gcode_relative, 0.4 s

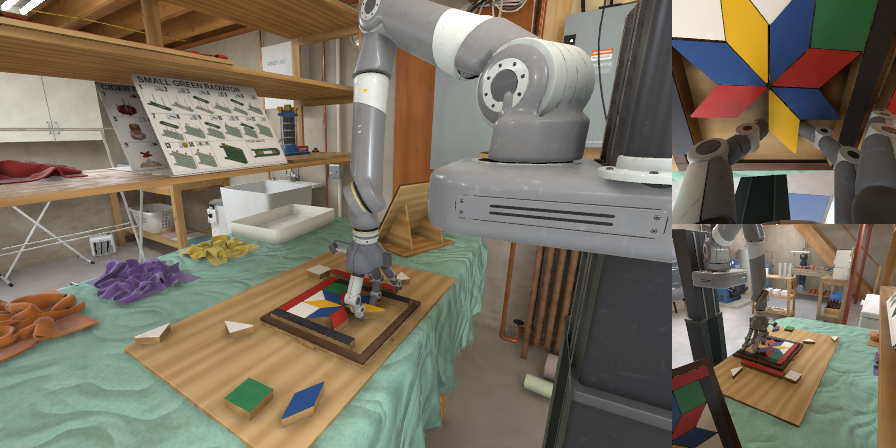R 367 -95 841, 0 -6 -100, -8 -100 6, 39, tips 0 -33 176, 30 115 166, 0 30 178, -30 119 162. Base. Camera 37 599 1259, 50 -83 -26, -86 -51 -2

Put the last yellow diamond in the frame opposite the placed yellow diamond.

G91 G1 X0.0 Y1.3 Z20.7 A0.0 B0.0 C0.0 S44.3
M100 (thumb) 0.0 -2.5 0.1
M100 (index) 0.0 -0.3 0.0
M100 (middle) 0.0 4.3 0.1
M100 (ring) 0.0 1.4 -0.6
